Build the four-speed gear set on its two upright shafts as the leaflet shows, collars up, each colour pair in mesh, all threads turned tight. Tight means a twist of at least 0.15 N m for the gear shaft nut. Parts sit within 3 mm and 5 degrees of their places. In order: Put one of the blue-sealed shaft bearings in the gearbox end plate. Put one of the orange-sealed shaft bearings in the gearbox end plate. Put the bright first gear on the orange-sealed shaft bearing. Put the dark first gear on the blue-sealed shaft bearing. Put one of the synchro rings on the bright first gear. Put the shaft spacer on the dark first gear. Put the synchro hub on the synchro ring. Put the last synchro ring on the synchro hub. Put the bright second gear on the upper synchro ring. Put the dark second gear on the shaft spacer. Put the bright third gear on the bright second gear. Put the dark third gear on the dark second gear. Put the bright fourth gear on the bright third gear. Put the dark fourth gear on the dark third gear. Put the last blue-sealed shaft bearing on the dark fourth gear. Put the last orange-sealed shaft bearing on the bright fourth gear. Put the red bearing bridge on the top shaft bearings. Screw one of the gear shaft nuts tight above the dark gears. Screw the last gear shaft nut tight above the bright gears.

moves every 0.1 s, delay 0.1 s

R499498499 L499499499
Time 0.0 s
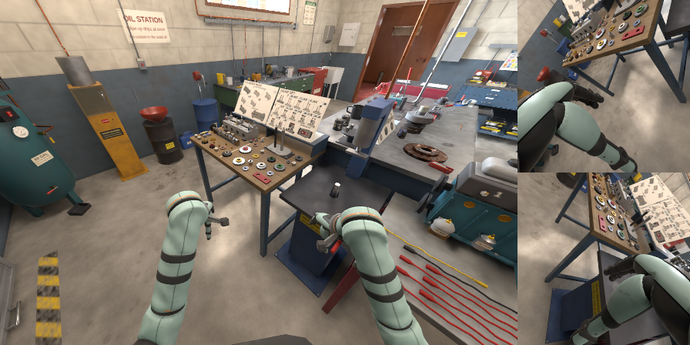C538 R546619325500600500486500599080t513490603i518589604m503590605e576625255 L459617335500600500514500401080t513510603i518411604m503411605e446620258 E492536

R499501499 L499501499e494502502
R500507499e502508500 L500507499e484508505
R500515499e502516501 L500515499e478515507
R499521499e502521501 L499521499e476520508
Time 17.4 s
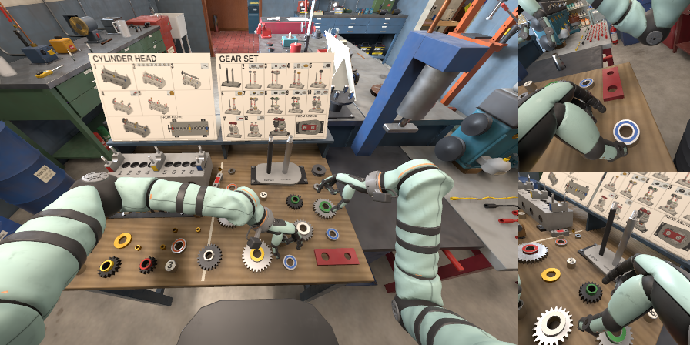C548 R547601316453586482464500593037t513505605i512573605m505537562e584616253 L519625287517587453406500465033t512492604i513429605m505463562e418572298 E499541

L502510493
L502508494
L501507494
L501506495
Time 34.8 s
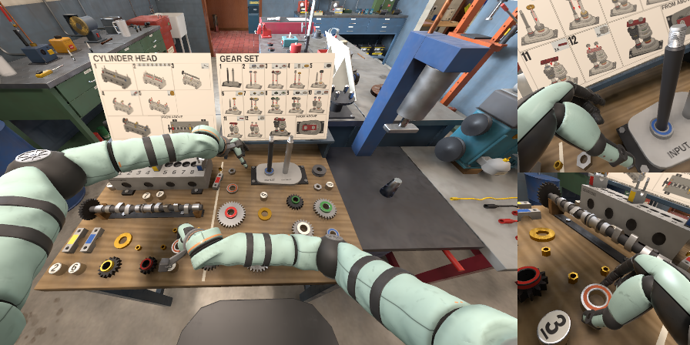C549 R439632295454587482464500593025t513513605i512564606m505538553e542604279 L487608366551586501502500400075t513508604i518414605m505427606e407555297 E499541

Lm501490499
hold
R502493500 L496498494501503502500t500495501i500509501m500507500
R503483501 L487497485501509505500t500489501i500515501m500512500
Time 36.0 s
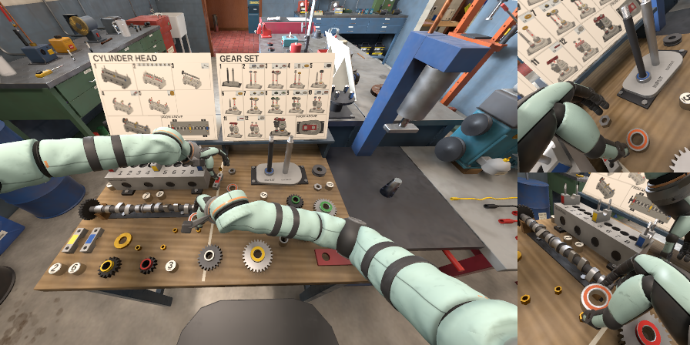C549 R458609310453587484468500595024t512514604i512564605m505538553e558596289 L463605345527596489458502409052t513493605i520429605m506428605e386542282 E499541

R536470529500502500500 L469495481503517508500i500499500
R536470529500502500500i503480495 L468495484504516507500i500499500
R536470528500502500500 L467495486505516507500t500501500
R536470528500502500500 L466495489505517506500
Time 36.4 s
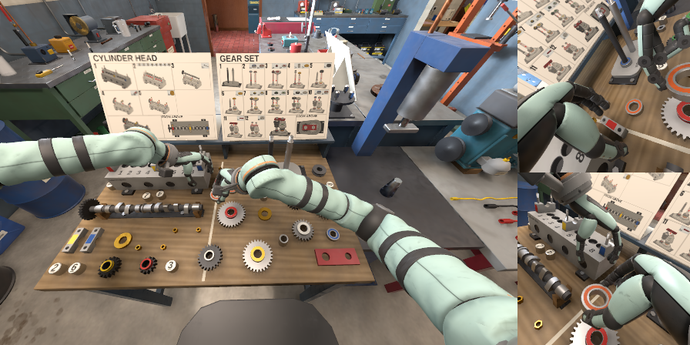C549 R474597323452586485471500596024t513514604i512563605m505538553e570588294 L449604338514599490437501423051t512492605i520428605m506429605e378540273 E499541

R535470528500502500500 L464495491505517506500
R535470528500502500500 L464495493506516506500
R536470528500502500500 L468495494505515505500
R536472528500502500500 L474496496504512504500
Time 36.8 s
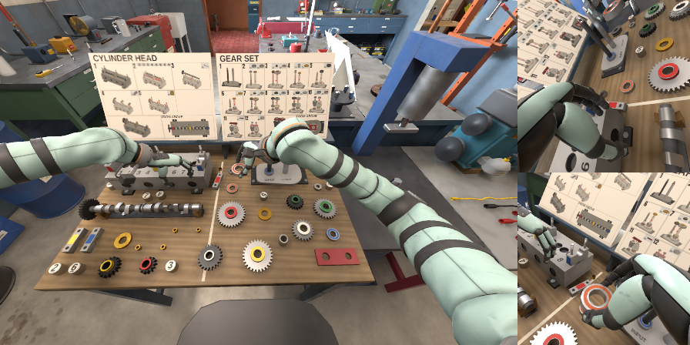C549 R489584336451586487474500596024t513514604i512563605m505538553e581578296 L433602335503600497419501441051t512493605i520428605m506429605e373540264 E499541

R538475529500503500500 L484497497503507503500
R540481530 L494498498501503502500
R541488532500502500500
R542496533500503500500
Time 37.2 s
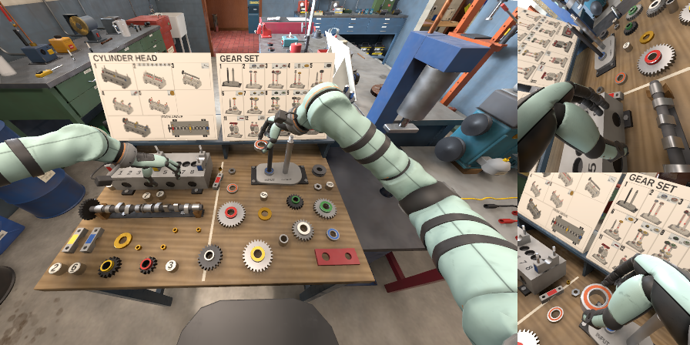C549 R506575350451586488477501597024t513514604i512563605m505538553e589572296 L426602334500600501414500449051t512493605i520428605m506429605e372539262 E499541

R540503531e507502496 L501498499
R535507527501502500500
R529508522501502500500
R522506516
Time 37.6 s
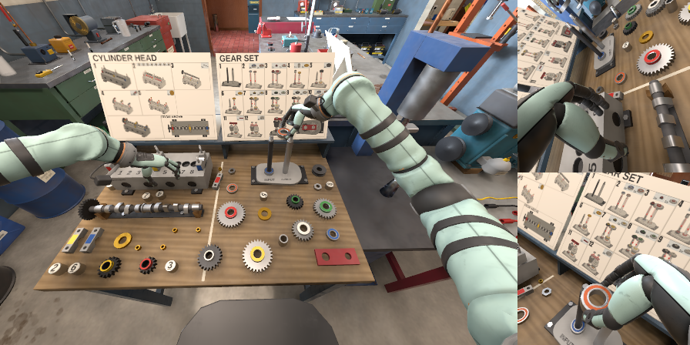C549 R522577363450586489480500598024t513514604i512563605m505538553e592572294 L426602334500600500414500449051t512493605i520428605m506429605e371539262 E499541

R514504510500501500500
hold
hold
hold
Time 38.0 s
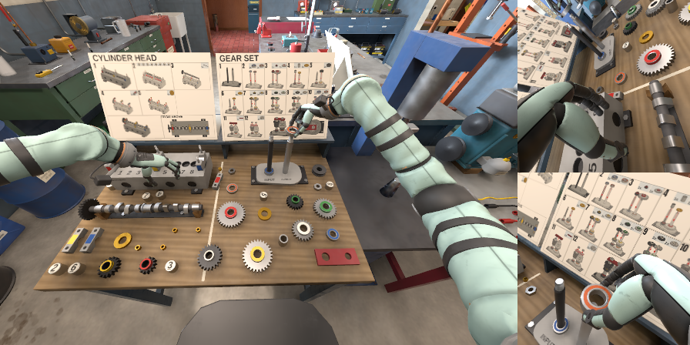C549 R527579367450586490480501598024t513514604i512563605m505538553e592573294 L426601334500600500414500449051t512493605i520428605m506429605e371539262 E499541

hold
hold
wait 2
R499504498 L513502496500501500500
R499509497 L527506492500502500500
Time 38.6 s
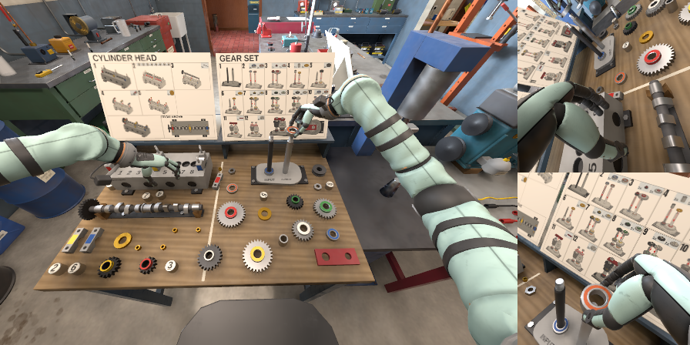C549 R527579367450586490481500598024t513514604i512563605m505538553e592573293 L427602334500600500414500449051t512493605i520428605m506429605e372540263 E499541

R500511498 L536509489500503500500e509503517
R501510499 L543510488500504500500
R501510499 L547510487500505500500
R500511499 L547511487500505500500
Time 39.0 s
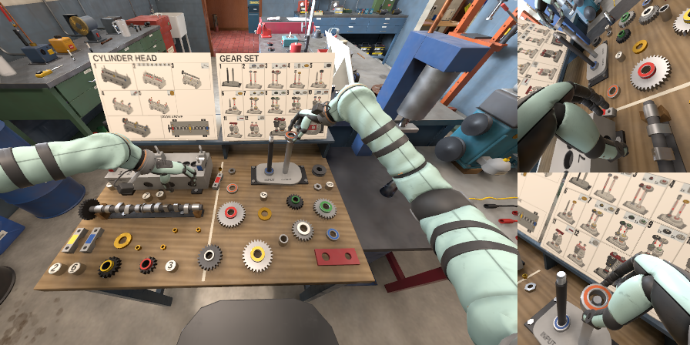C549 R526584367450586490481500598024t513514604i512563605m505538553e592576292 L444607329499600500411500454051t512493605i520428605m506429605e376542270 E499541

R500511499 L546511487500505499500
R500512499 L545512486500504499500
R501519499 L542512487500504500500
R501527499 L536511489500504500500
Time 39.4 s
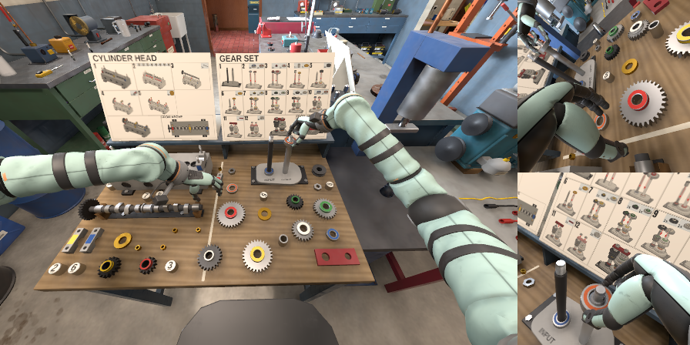C549 R526591367450586490481501598024t513514604i512563605m505538553e591580290 L464613324500600500408500460051t512493605i520428605m506429605e384547281 E499541

R500532498 L528509492500503499500
R500535499 L520507494500502499500
R500536499 L510503496
R500536498
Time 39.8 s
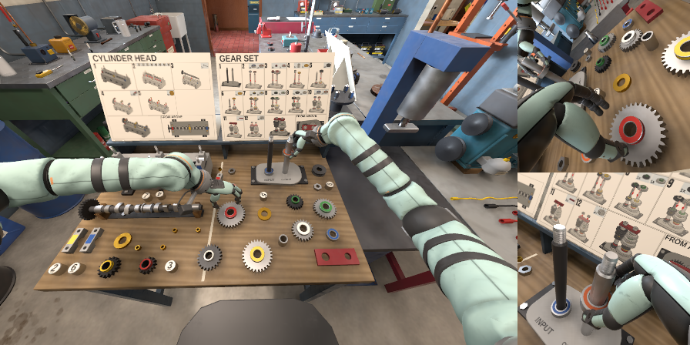C549 R526606367450586489480501598024t513514604i512563605m505538553e590588286 L475617321500600499407500464051t512493605i520428605m506429605e389551286 E499541

R500535499
R500533499
R501528499
R500521499
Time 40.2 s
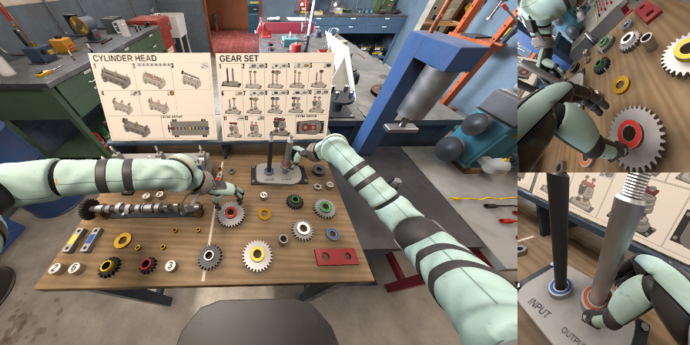C549 R526622367450586489480501598024t513514604i512563605m505538553e587594283 L475617321500600499407500464051t512493605i520428605m506429605e389551286 E499541

R500511499
R500502499500501499500
hold
hold
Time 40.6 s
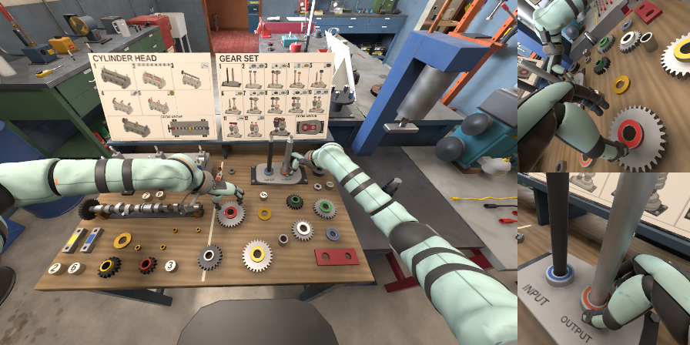C549 R526627367451586490481501598024t513514604i512563605m505538553e586595283 L475617321500600499407500464051t512493605i520428605m506429605e389551286 E499541

hold
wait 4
Rt500511498i501490498 L501506498
Rt500501500i500499500 L500514498501500501500
Rt500499500i500501500 L500515498
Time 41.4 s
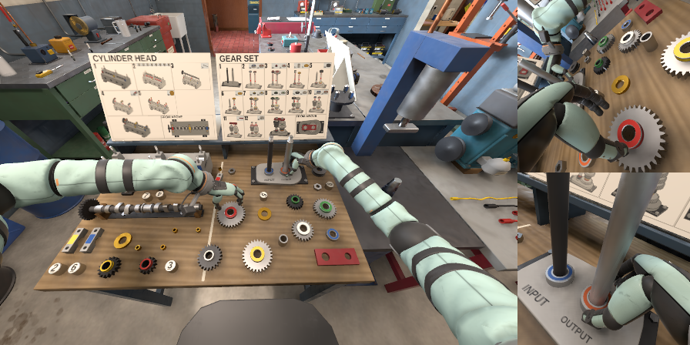C549 R526627367451586490481501598025t513513604i512564605m505538553e586595283 L475619321500600500407500464051t512493605i520428605m506429605e389553286 E499541

Rt500499500i500501500 L500513499
R500497499t500498500i500502500 L500511499
R501496499t500498500i500502500 L500509498
R506488500t500494500i500507500m500499504 L500508498
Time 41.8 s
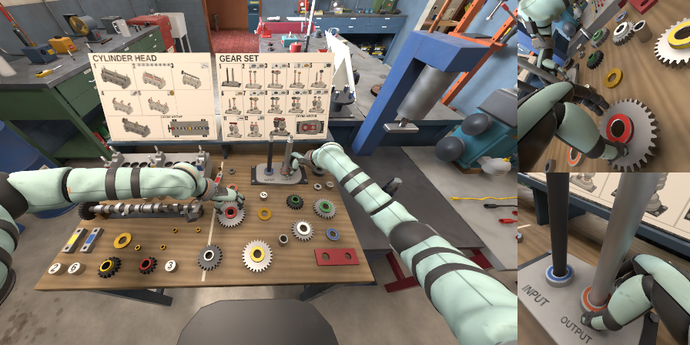C549 R526626367451586490481501598029t513511604i512566605m505538553e586595283 L475625321499600500407500464051t512493605i520428605m506429605e390557286 E499541

R511480500t500495500m500500505 L500507499
R516478498t500497500i501504500m500500505 L500504499
R520480493m500500505
R524486485m500499504e519500487
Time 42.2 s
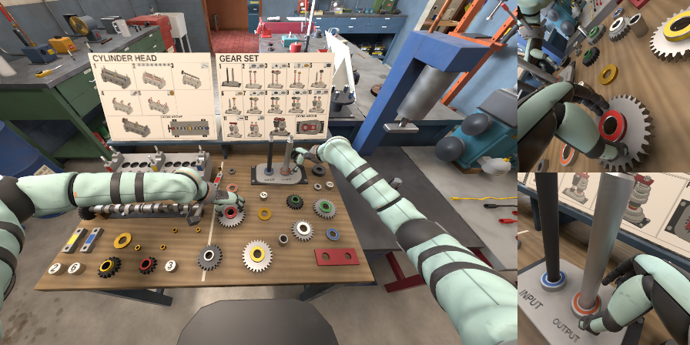C549 R532619367451586490481501598036t513506604i512572605m505537558e592591282 L475628321500600500407500464051t512493605i520428605m506429605e390559286 E499541

R526493478m500499504
R526497475 Lm500499500
R525499476
R520500480
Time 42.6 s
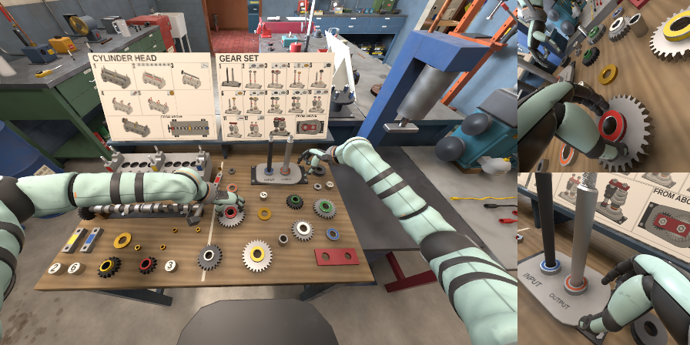C549 R543616358451587490482500598035t513506604i513572605m505536562e602592272 L475628321500600500407500464051t512493605i520428605m506428605e390559286 E499541

R514499485
R507499491
R502499497
hold
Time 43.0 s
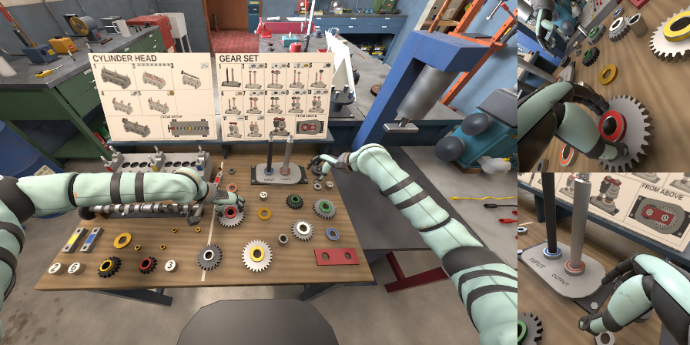C549 R548617353451586490481501598035t513506604i513572605m505536562e606592269 L475628321499600500407500464052t512493605i520428605m506428605e390559286 E499541

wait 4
L499499499
hold
Lm500501500
hold
hold
Lt500496500i500505500m500505500
hold
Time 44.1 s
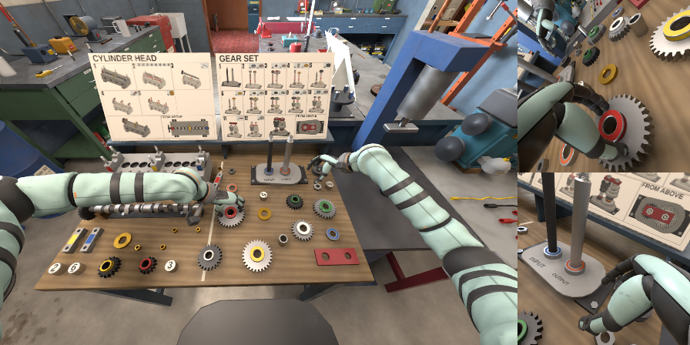C549 R548617353451586490481501598035t513506604i513572605m505536562e606592269 L475628321500600500407500464051t512493605i520428605m506428605e390559286 E499541

Lt500496500i500505500m500505500
L500499500t500496500i500505500m500505500
Lt500496500i500505500m500505500
Lt500496500i500505500m500505500
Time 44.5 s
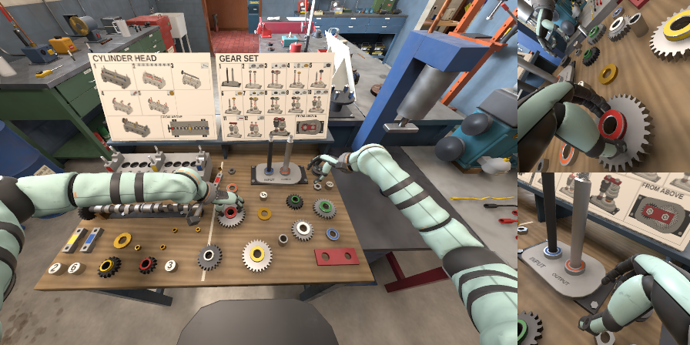C549 R548617353451586490481501598035t513506604i513572605m505536562e606592269 L475628321500600500407500464040t513488605i520435605m506435605e390559286 E499541

Lt500496500i500505500m500505500
Lt500500499i500501500m500501500
Lt501487497i499507498m500506498
Lt502473493i499513497m499512496
Lt502472493i499514497m499513496
L500498498t502474493
Li498514497
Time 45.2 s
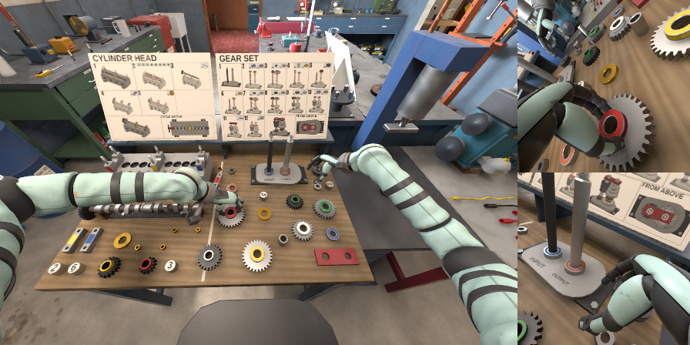C549 R548617353451586490481501598035t513506604i513572605m505536562e606592269 L475628321500600500407500464033t512484604i520438605m505439605e390559286 E499541

L500499499
L500500499
hold
L500501499t503473492i499515497m500513496
Lt503470490i498517496m500515495
Lt504466488i498518495m500516494
Lt504465487i498519495m500517494
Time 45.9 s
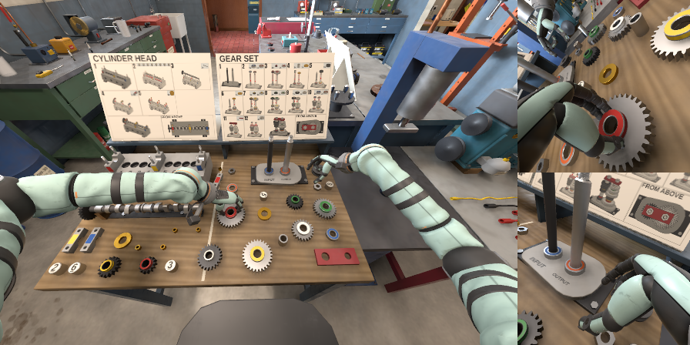C549 R548617353451586490481501598035t513506604i513572605m505536562e606592269 L475628321500600500407500464033t512484604i520438605m505439605e390559286 E499541

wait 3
Rt514508501i500508499m500500505
Rt536525495i503522495m499509526
Rt545545482i506536486m498545542
Rt532559467i507536482m498582524 L500501498500501500500
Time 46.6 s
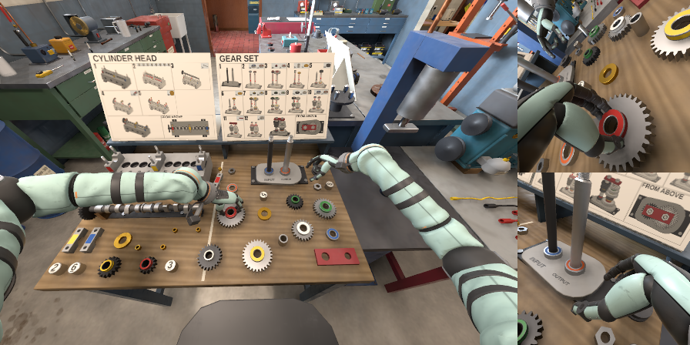C549 R548617353451586490481501598030t546527601i515593601m504546590e606592269 L475628321500600500407500464033t512484604i520438605m505439605e390559286 E499541

Rt500561461i507524484m500582496
Rt487542471i505513488
Rt484521487i503506493m501519486
Rt492505499i501504495m500506494
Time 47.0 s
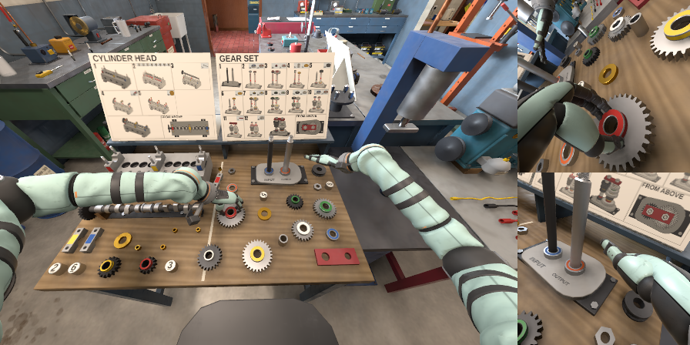C549 R548617353451586490481501598023t550586562i522617586m504627588e606592269 L475628321500600500407500464033t512484604i520438605m505439605e390559286 E499541

R500498498501500499500t496501501
R498498491504499495500m500501499 L500500498
R495498483507498490500 L500499498
R494498479509498487500
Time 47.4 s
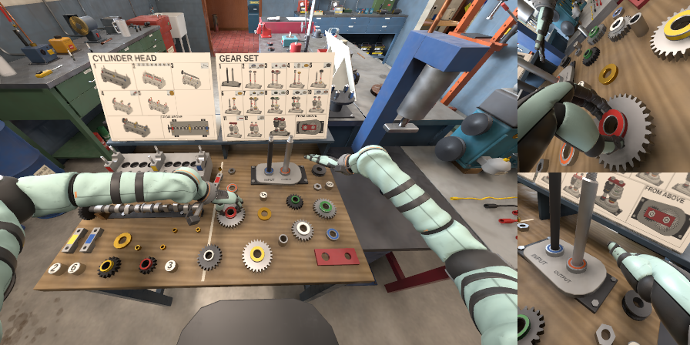C549 R547617349458591494480497598023t547587563i522618585m504629585e608592266 L475628321500600500407500464033t512484604i520438605m505439605e390558286 E499541

R494498479509498486500 L500498498
R494498479508498487500 L500496498
R494498479508497487500 L500493499
R494498480509497487500 L501485500e501488503
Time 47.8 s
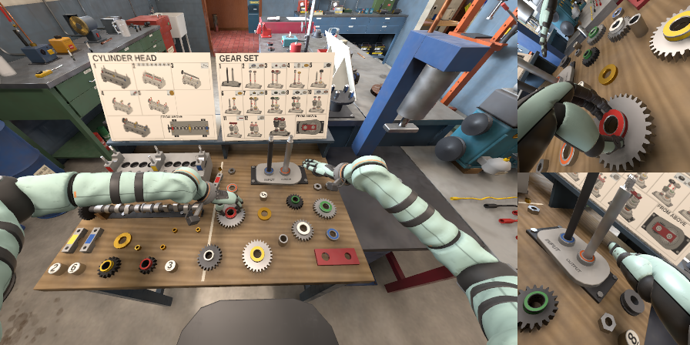C549 R546617341477597506475488596023t546587563i522618585m504629585e610593262 L475628321500600500407500464033t512484604i521438605m505439605e390558286 E499541

R494498480510497488500 L503476500
R494499479510496488500 L508469502500497500500
R495499479509496488500 L513466505500494500500
R495499480509496489500 L519464509500493500500
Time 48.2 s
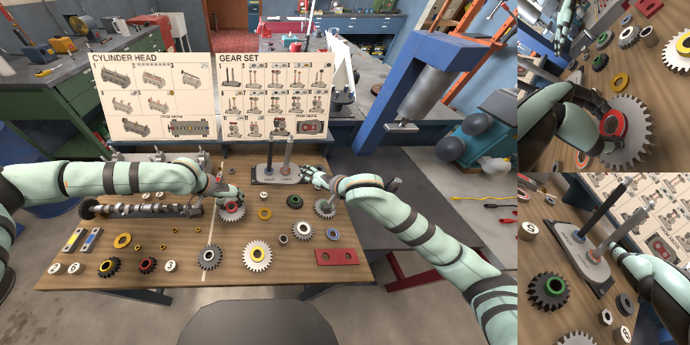C549 R544617333495598520467479592023t546587563i522618585m504629585e610596257 L478617323500600500408500460033t512484604i521438605m505439605e392551288 E499541

R496499483508497490500 L524463512500492500500
R498500489505498494500 L526462514500490500500
R499499496 L527462514500490500500
L526462513501490500500
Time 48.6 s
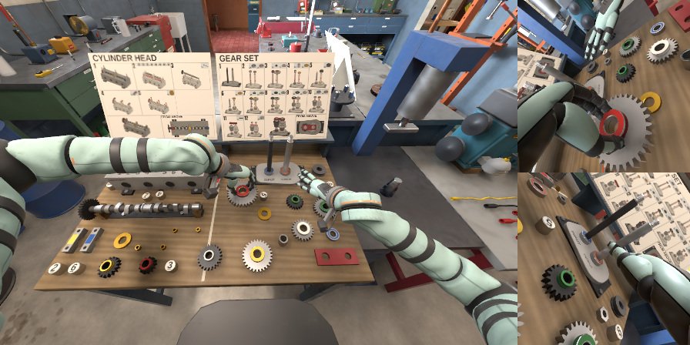C549 R543617328504596528462475589023t546587563i522618585m504629585e610598254 L489601329499600499415499448033t512484604i521438605m505439605e401543294 E499541

L525461513501490500500
L525461512500491499500
L526461512500491499500
L526461513501490500500
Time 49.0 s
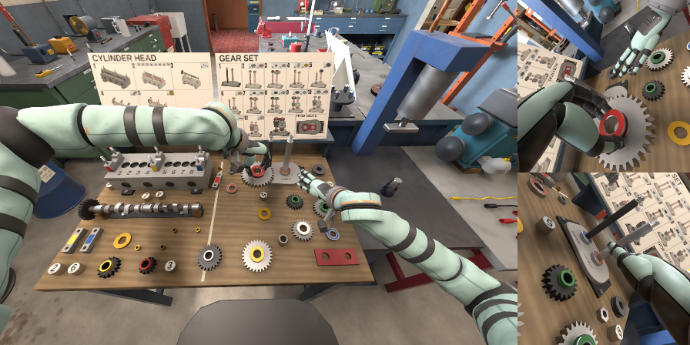C549 R543617328503596528462475589023t546587563i522618585m504629585e610598254 L500586335500600499423499436033t512484604i521438605m505439605e412533299 E499541

L526461515501490500500
L527466520501490499500
L527473525501490499500
L526483531501493500500
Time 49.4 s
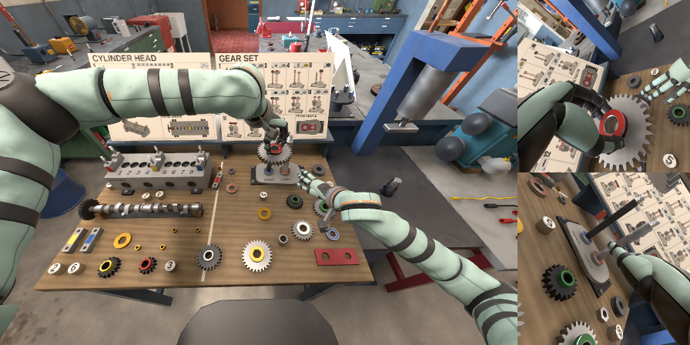C549 R543617328503596528462475589023t546587563i522618585m504629585e610598255 L512573345500600500434499425033t512484604i521438605m505439605e427525302 E499541

L525491535
L522499536501499499500
L518505534
L513506528
